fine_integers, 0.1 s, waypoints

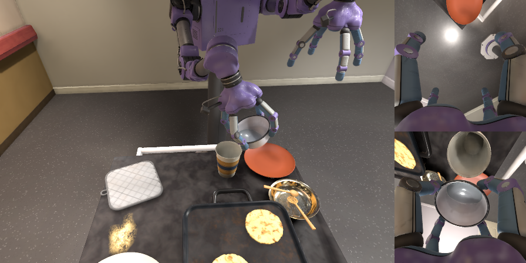R 797 -272 175, 29 32 -90, -59 80 9, 110, tips 0 -64 178, 64 0 179, 0 66 179, -62 0 178. L 738 16 348, 0 0 -100, -37 -93 0, 195, tips 0 110 179, 110 0 179, 0 -110 179, -110 0 179. Camera 1292 -652 644, -74 28 -61, 36 93 -2
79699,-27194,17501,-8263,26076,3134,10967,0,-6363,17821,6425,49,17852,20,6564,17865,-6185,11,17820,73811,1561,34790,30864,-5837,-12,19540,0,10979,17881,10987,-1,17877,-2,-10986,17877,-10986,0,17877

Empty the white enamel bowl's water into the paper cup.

79390,-28214,17407,-7938,26125,3331,9556,0,-4994,17613,4456,12,17462,-31,4373,17468,-4495,-48,17439,73787,1565,34801,30871,-5839,-19,19540,0,10979,17881,10987,-1,17877,-2,-10986,17877,-10987,0,17877
